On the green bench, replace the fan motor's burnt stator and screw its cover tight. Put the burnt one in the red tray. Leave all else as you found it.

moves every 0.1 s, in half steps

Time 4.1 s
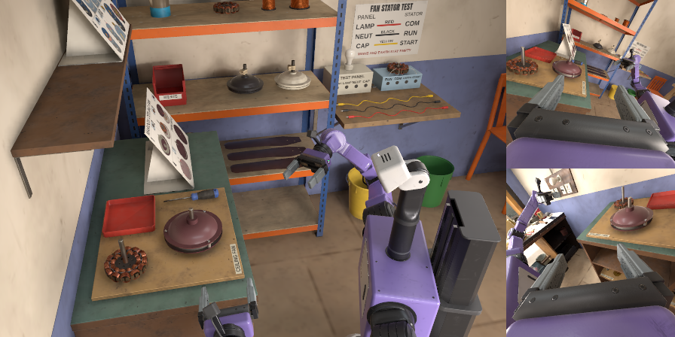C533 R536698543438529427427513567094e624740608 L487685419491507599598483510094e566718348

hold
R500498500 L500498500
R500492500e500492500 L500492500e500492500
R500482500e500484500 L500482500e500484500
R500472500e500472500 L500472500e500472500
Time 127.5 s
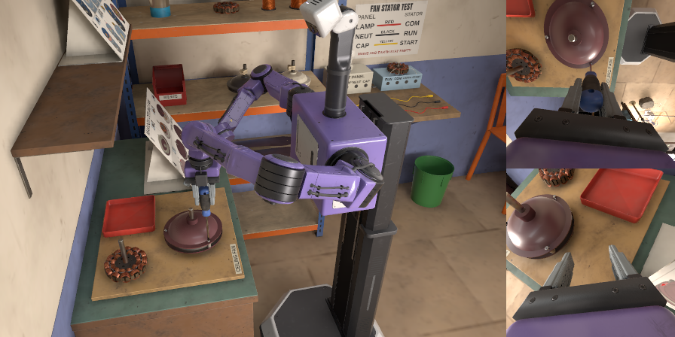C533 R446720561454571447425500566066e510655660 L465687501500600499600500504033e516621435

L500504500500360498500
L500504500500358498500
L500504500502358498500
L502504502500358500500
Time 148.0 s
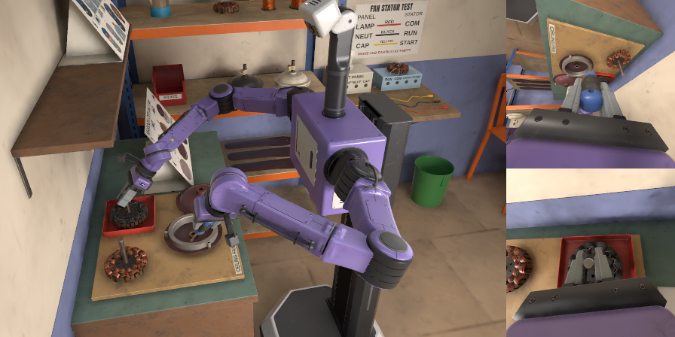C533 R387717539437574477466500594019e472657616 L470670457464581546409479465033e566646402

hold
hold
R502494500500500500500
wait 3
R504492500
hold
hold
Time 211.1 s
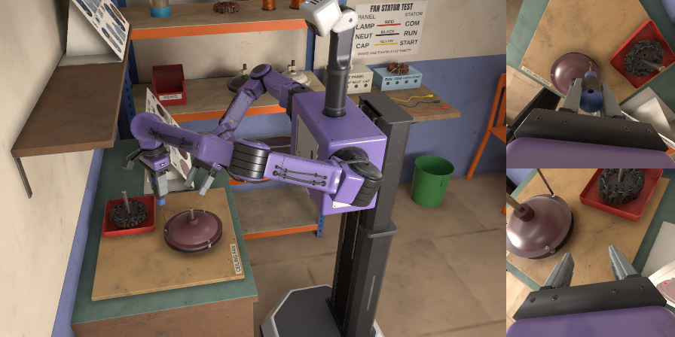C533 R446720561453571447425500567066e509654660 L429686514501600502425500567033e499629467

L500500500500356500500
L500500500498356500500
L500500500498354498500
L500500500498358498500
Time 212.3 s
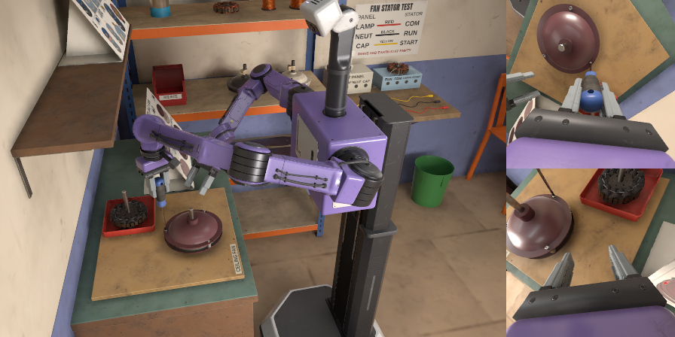C533 R446720561453571447425500567066e509654660 L429687513498600501424500435033e499630465

L502504500500548498500
L502504500502596500500
L502504500502632500500
L502504500502640500500
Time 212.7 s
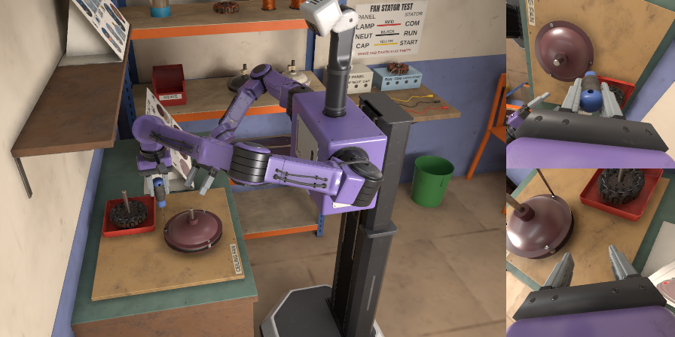C533 R446720561453571447425500567066e509654660 L429687513499600502404500474033e499630465

L502504502500642500500
L502504502500642500500
L502504500500642500500
L502504500502640500500
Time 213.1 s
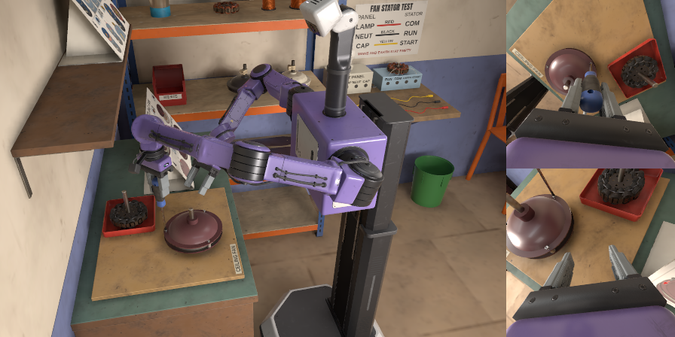C533 R446720561453571447425500567066e509654660 L430687513501600501424500565033e499630466

L502504500502640500500
L500504500502640500500
L500504500500642500500
L500504500500642500500
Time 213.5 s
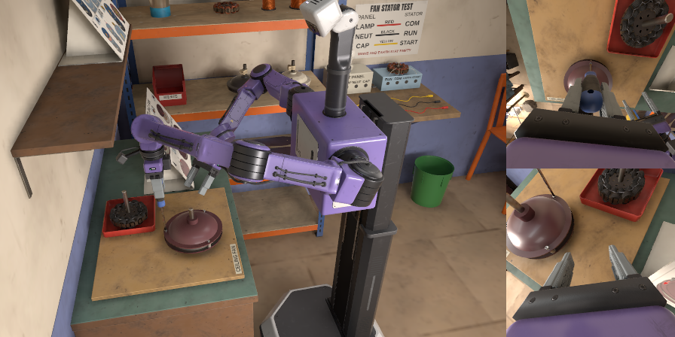C533 R446720561453571447425500567066e509654660 L430687513502600500487500599033e499630467

L500504500502642500500
L500504498502642498500
L500504498502642498500
L500504500502640500500
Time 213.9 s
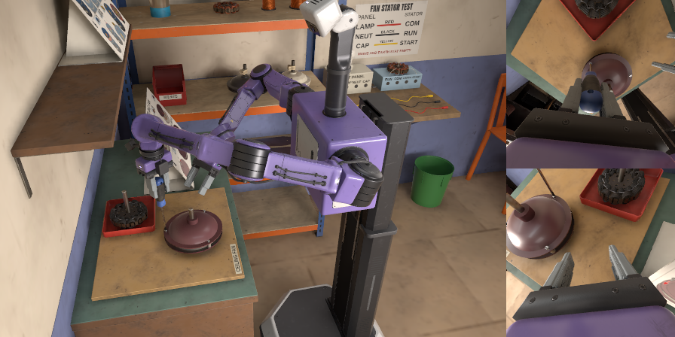C533 R446720561453571447425500567066e509654660 L430687513501600499575500566033e499630468

L500504500502640500500
L500504500502640500500
L498504500502642498500
L498504502502642498500
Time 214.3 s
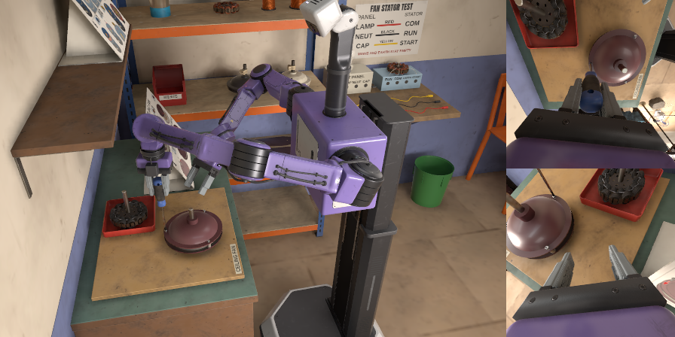C533 R446720561453571447425500567066e509654660 L429687513500600498600500498033e499629467

L500504502502642498500
L500504502502634500500
L502498500502594500500
L500490500502540498500
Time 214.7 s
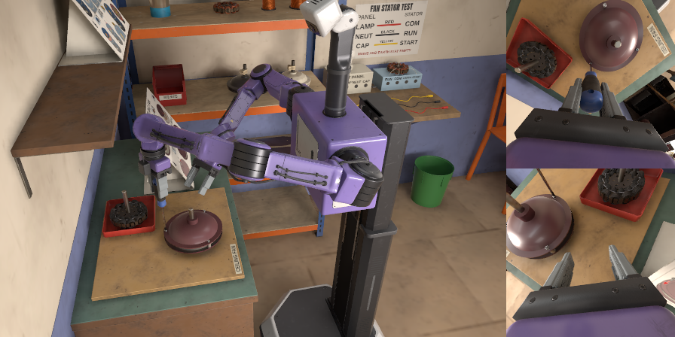C533 R446720561453571447425500567066e509654660 L429687513498600499567500426033e500629467

L500490500500464498500
L502490502500404498500
L502496500498368500500
L502498500498358500500e503494506
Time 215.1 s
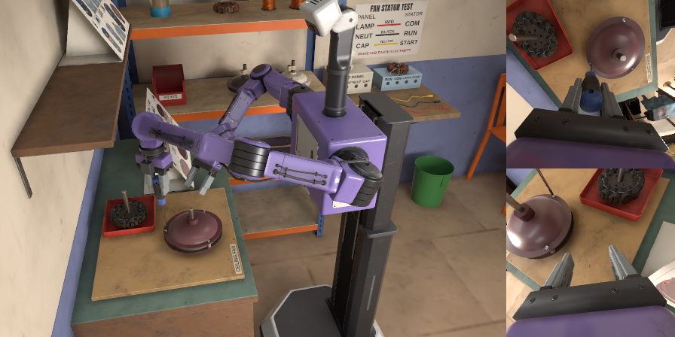C533 R446720561453571447425500567066e509654660 L429686513500600499596499473033e500629468

L502500498498356500500
L502500500500354500500
L502498502500354500500
L502498502500354500500
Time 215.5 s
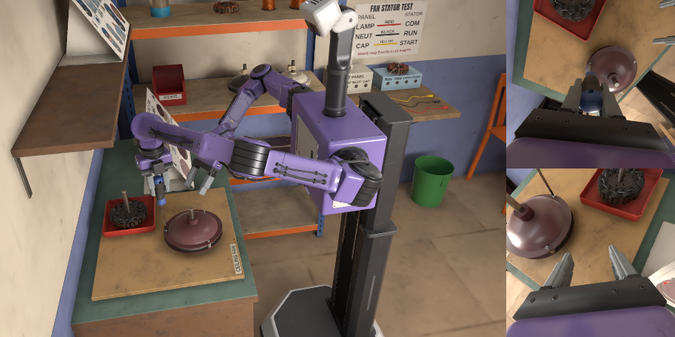C533 R446720561453571447425500567066e509654660 L430686513501600499587499549033e500628468

L500498500498356500500
L500500500498356500500
L500500500498356500500
L502500502500354500500
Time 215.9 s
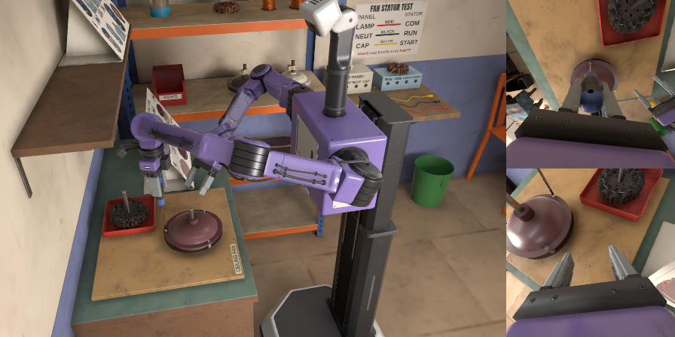C533 R446720561453571447425500567066e509654660 L430686513502600500517500599033e500629468

L502498500500354500500
L500500500500354500500
L500500500498354498500
L500500502498354498500
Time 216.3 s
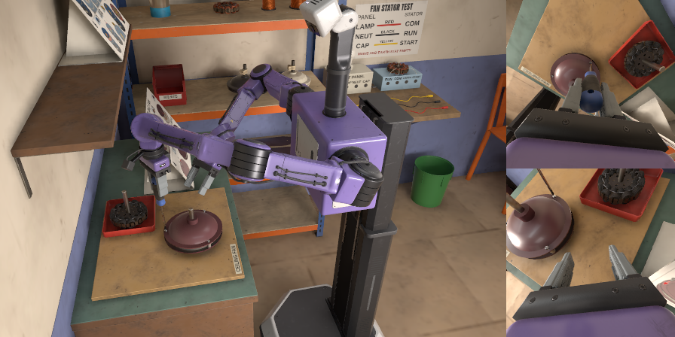C533 R446720561453571447425500567066e509654660 L430686513501600502425500567033e500629467

L500498502500356498500
L500498500500356500500
L500500498500356500500
L498500498498358500500
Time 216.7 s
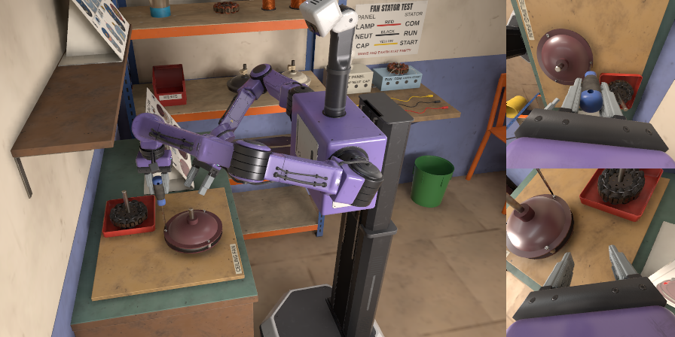C533 R446720561453571447425500567066e509654660 L429686513499600502401500484033e500629466

L498504500500378498500
L500506500500406498500
L500510500500446500500
L500510500500476500500
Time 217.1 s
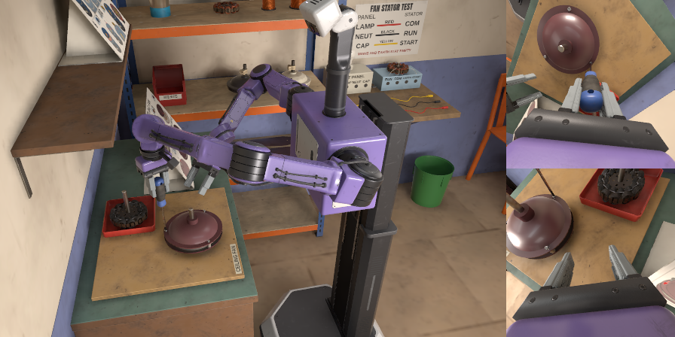C533 R446720561453571447425500567066e509654660 L429687513499600501423500436033e499630465

L502508500500494500500
hold
hold
L500504500
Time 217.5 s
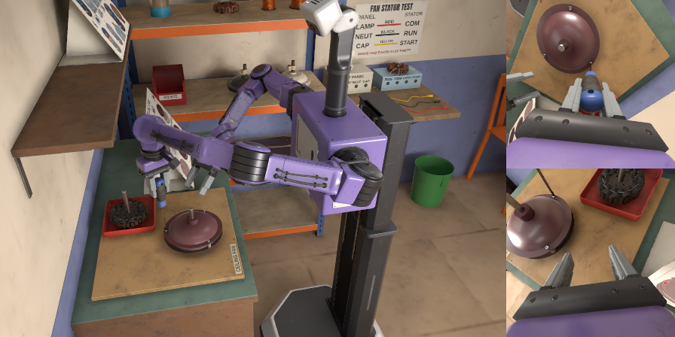C533 R446720561453571447425500567066e509654660 L429688513498600501424499435033e499630465

hold
L500504500500508498500
L502504500500548500500
L502504500502594500500
